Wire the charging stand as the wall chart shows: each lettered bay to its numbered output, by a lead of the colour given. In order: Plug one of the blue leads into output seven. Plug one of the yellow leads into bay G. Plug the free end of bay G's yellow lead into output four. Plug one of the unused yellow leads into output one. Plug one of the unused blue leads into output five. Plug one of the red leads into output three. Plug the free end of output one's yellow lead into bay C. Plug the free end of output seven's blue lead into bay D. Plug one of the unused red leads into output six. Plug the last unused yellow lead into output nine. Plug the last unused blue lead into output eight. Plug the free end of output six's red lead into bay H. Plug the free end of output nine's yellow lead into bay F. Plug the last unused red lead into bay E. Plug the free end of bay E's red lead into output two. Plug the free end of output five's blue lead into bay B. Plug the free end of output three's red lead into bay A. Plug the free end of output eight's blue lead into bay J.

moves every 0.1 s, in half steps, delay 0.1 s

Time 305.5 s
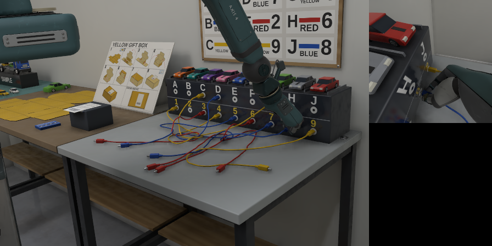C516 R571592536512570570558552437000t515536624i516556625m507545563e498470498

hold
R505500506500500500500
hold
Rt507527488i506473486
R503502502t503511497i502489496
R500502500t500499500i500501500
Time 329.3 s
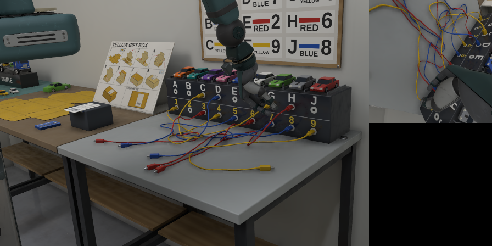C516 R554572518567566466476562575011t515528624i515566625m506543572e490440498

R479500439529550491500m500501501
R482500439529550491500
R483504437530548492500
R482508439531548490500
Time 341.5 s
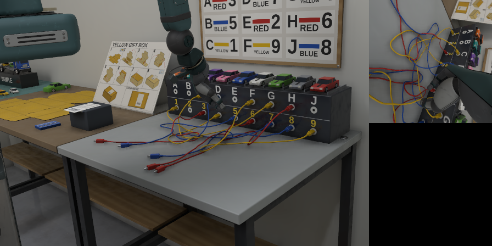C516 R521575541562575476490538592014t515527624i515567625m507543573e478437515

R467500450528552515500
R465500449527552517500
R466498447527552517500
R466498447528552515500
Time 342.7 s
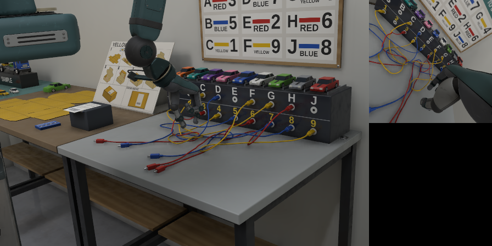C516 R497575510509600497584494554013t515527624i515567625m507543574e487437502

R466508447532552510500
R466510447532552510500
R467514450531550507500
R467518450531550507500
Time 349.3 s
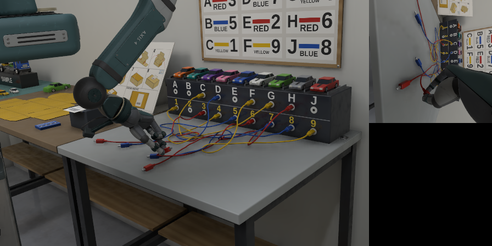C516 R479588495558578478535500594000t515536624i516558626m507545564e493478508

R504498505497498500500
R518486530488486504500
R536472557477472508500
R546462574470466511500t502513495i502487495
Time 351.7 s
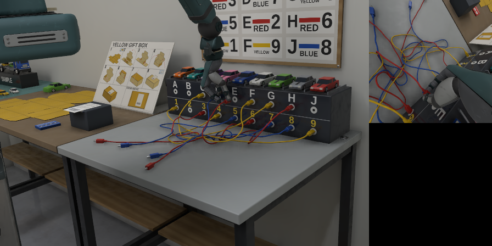C516 R528576570556578474437561548000t516537624i517558626m507545563e476455527

Rt504512496i501490496m500500499
hold
Rt501512496
hold
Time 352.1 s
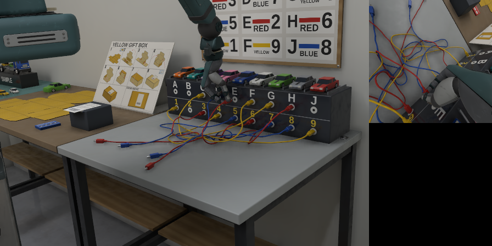C516 R528576570557578474437561548000t519537624i516559625m507545562e475455527

hold
hold
hold
R503500502495492504500
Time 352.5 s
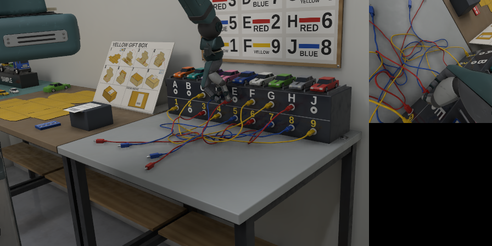C516 R528576570557578474437561548000t518537624i516559625m507545562e475455527

R507500505490482508500
R508500506489478509500t500512496m500500501
R508500506490480508500
R507500505t500514495i502486495
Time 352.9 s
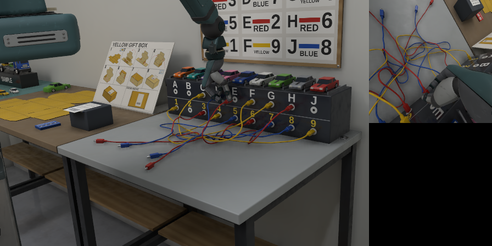C516 R529576571556579475431561538000t518537624i516559625m507545562e476459527

R508500506499496502500t500511496i501488496
R507500507
R509500509500500500500
R509500509
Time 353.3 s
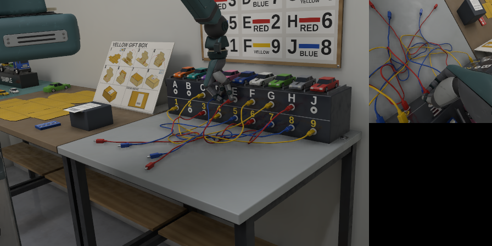C516 R530576573556580476428561533000t517537624i516559625m507545563e476462528

R508500506499498502500
Rt500514495i503485495
Rt499516494i503483494
Rt499518493i504480492
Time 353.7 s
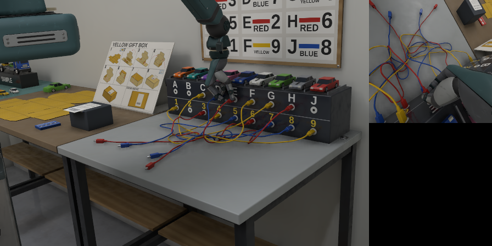C516 R531576573555580476427560532000t519537624i516559625m507545563e477465528

Rt499521492i504478491
Rt499523490i504476489
Rt498523490
Rt498521491
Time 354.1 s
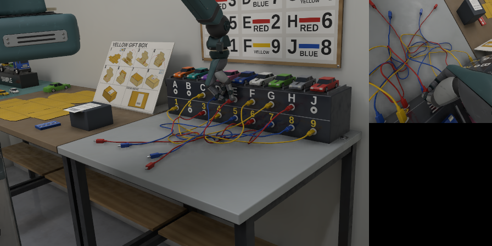C516 R532576573555580476427560532000t519539623i516556625m507545563e477465528

Rt496515494i503483493
R499502502t496511496i503487495
R497504500507500493500t495508497i502490496
R496504499519502484500t495506498i502492498
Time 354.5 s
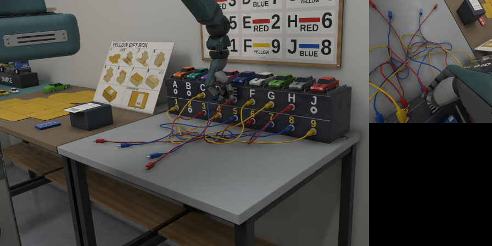C516 R531576574555580476427560532000t519539623i516557625m507545563e477465528

R495504497525504478500t494505498i501493498
R495504497526504477500t494504498i501494498
R495504497526504477500t494504499i500494498
R494504498526504477500t495504499i500495499m500500501
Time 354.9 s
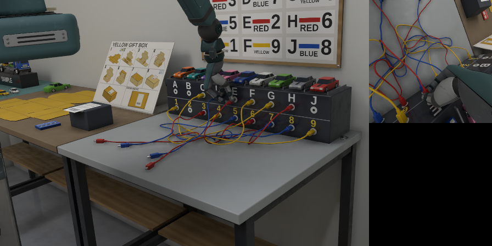C516 R531577573564575485435564541000t518537624i516558626m507545563e476455527

R496502499520502482500t498504499i500496499m500500502
Rm499499503
Ri501496499
Rt501504499m500500502
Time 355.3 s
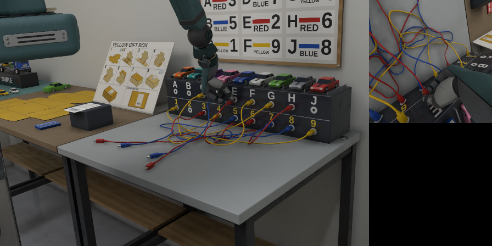C516 R531577573574568495445564553001t514536624i516558626m507544565e475450526

Rt501505498m500500502
R497500498t501509497i501491497m500500501
R493502495i501492497m500500499
R493502493t500506499i501494498
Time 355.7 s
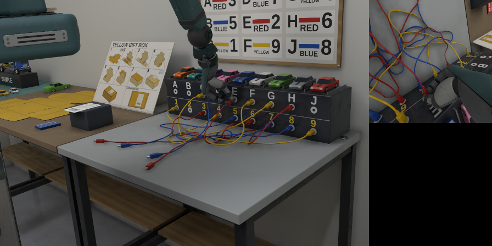C516 R530577573574568495444564553000t515536624i516559626m506544567e475450526

R491502491
R493500493t501507498
R493500493
hold
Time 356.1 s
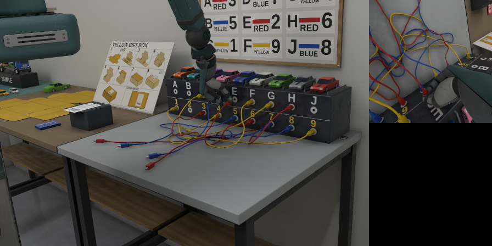C516 R529577572574568495444564553001t514536624i516558626m506544566e474449526

hold
hold
hold
R502498501502506501500
R503496502502514504500t503510497i501491497m500500499
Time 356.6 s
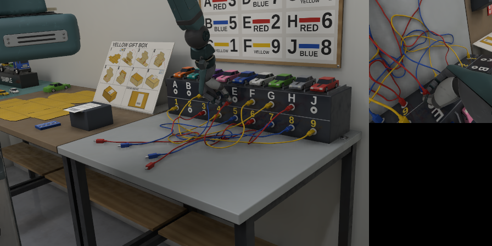C516 R528578571573568495444564553000t514536624i516558626m506544566e474449526

R507494505504516505500t503512496i501489496m500501498
R507494505504516505500t503513496i501488496
R505496506502510504500m500501498
R505498506
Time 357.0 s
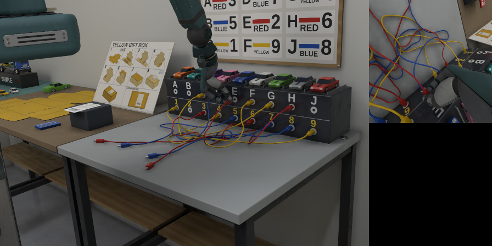C516 R529577572571570489448561559000t514536624i516558626m507545564e475449525

R507500507
R507500507
R510500507
R508498506499498502500
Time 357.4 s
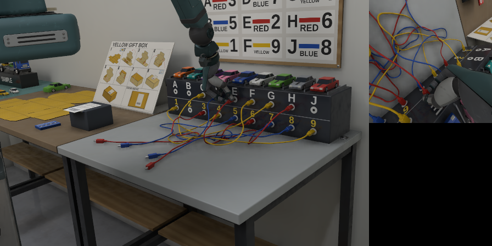C516 R531576573570571488449561560000t515536624i516558626m507545563e475450526

R507498505t503513495i502487495
Rt503516494i503484494
R505498503501500498500t503518493i503482493
Rt503521492i504480492
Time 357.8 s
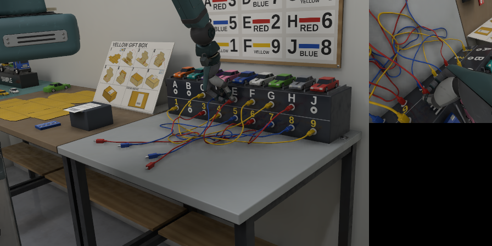C516 R531577574569571488448561559000t515537624i516558626m507545563e475451526

R505498503500500500500t504526489i505474488
R508498506496496502500t504532484i505468483
R511498508492494504500t504532484i503467482
R515496510493494503500
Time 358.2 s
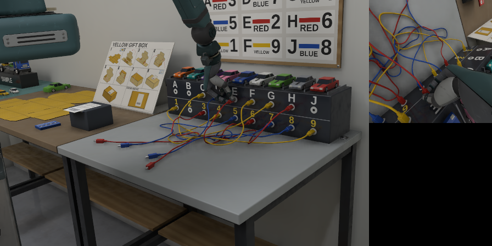C516 R532577574569571488447562558000t516538624i517558626m507545563e475452526

R516496511497496500500t504532484
R515496510498496499500
R515494510
hold
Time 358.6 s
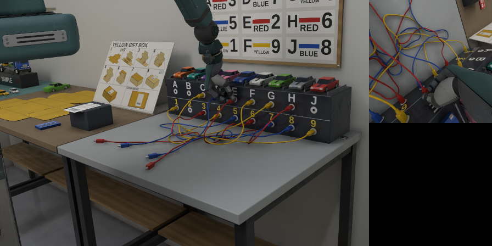C516 R532576575568572487444563554000t517538624i517558626m507545563e475453526

hold
hold
R502500501500500500500t503530485i506468483
R495502497t503528486i505470484
R495502497t503528487i505471486
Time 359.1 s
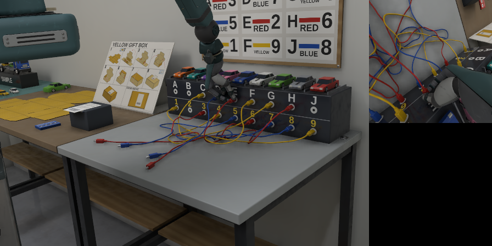C516 R533576575568572487443563553000t516538624i516558626m507545563e475454526

Rt504524489i505475488
Rt504525489i505474488
Rt504526489
hold
Rt504525489
Rt503520492i503480492
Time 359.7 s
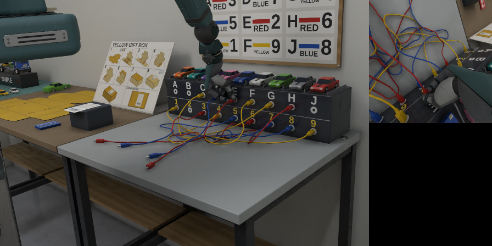C516 R532576575568572487443563553000t515537624i516558626m507545563e475453526

R500500500t501507498i501493498
R500500503t500499500i500501500
Rt500497500i500503500
R497498500t500495500i499505500
R482486497500498500500t500492500i499508500m500498503
R464474489i499505500m500499504
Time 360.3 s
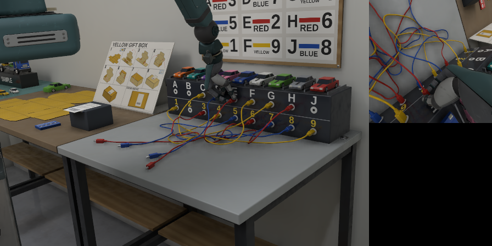C516 R532577575568572487443563553004t515534624i516560626m507545563e475453526

R452476474506514502500t500496500i500502500m500500506
R451486458513534502500m500500504
R457498450518548505500t500501500m500498505
R462502449520554507500m500498504
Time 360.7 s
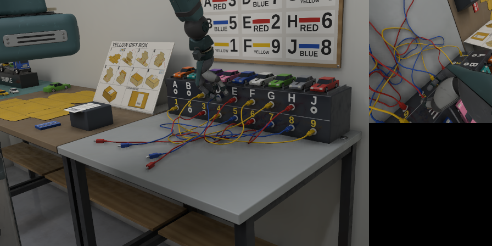C516 R524572570566574484448560561013t515528624i515566626m507544569e472444525

R467504450521554508500
R467502450521554508500m500500502
R468502448523556509500m500501502
R468502448525556510500
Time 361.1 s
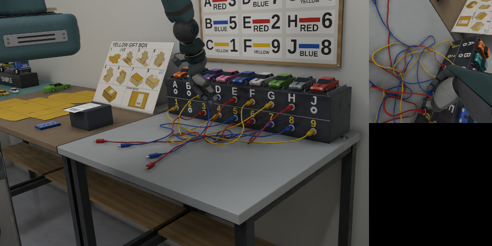C516 R517573561555579474470548582011t515528624i515566626m507542572e472437522

R469502447525554510500
R469502447525552510500
R472502446525552510500
R472500446526554511500
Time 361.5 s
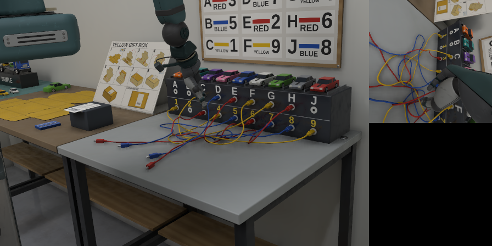C516 R509574550538587470503532595011t515528624i515566626m507543574e472433519

R472500446526552511500
R473500444528552510500
R473500444528552510500
R473500444528552510500
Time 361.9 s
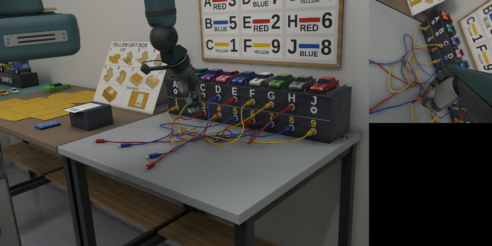C516 R503574539521595475537515591011t515528624i515566626m507543574e475432515

R471502443529552511500
R473502442529552511500
R473502442529550511500
R473502442530550509500
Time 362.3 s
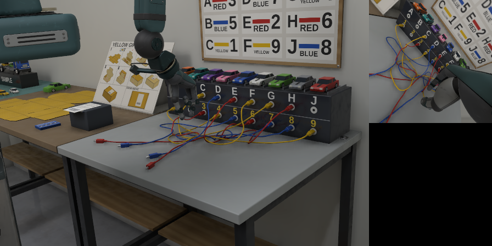C516 R495574527506600493571501570011t515528624i515566626m507543574e479433511

R470504442530550509500
R470506442531550507500
R470510442531550507500
R470514442533550509500
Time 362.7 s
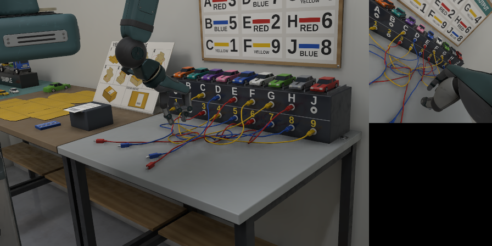C516 R490575518500599511590495544011t515528624i515566626m507543574e485440508

R469518444534548507500
R467522445534548507500
R465528446535548505500
R461532444535546505500
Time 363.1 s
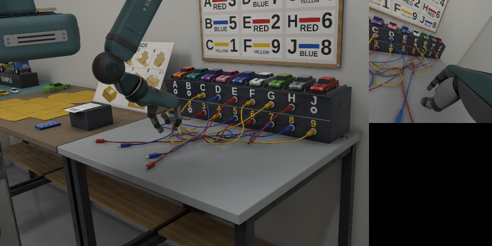C516 R482578506504593537600494504011t515529624i515566626m507543574e494457503

R455536442529542503500
R453534445525536503500
R468522465514522500500
R488510486
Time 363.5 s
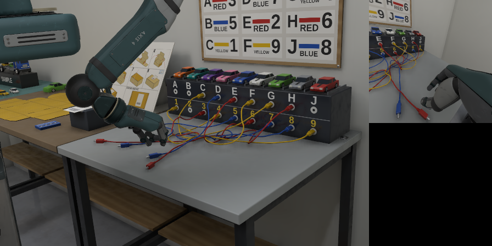C516 R474584496515583554596499473011t515529624i515566626m507543574e499482495

R500502497500502500500
R500500500
hold
hold
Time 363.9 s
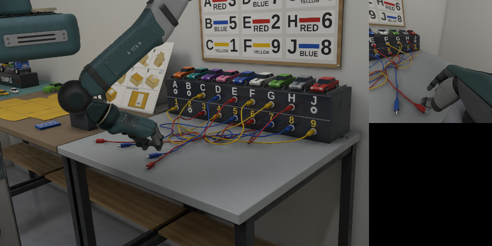C516 R473585494518582555595500469011t515529624i515566626m507543574e499486494

hold
R502500501
hold
R502500501
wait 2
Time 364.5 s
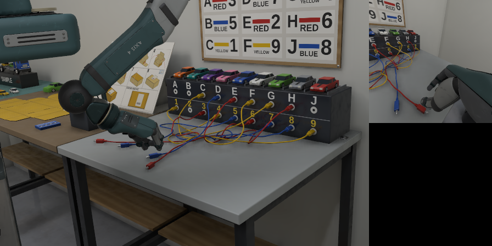C516 R473585494517582555595500469011t515529624i515566626m507543574e499486494

hold
R494526513503494500500
R488550524504490498500
R489556522504490498500
R494546513
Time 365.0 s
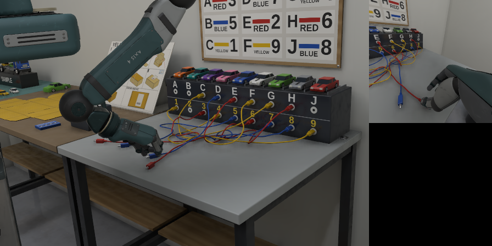C516 R471591497516581557596500474011t515529624i515566626m507543574e497491497

R497538505
R497528500
R500516500
R500508500i500499499
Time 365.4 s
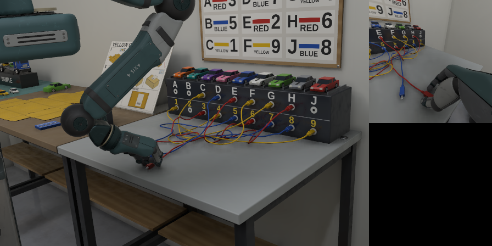C516 R471598498515580558597500475010t516529624i515566626m507543574e494498499

R500508500499500502500
hold
Rt499503500i500496500
hold
Rt499503500
Rt499504500i500494500
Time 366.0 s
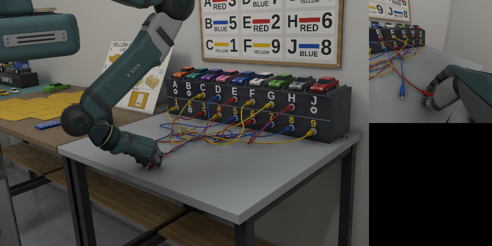C516 R471598498515580558597500475009t516530624i516565626m507543574e494498499

Rt499504500
Rt499504500i500493500
Rt499504500i500492499
Rt499504500i500491499
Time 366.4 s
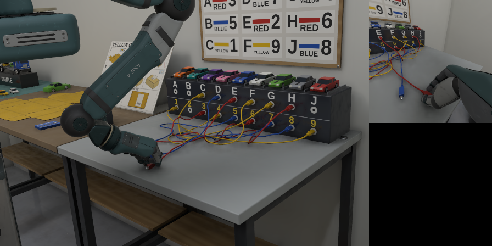C516 R471598498516580558597499475004t516534624i516563627m507543574e494498498

Rt499504500i501490499
Rt499501500
Rt500504499i501491497
Rt500506498i501488496m500500497
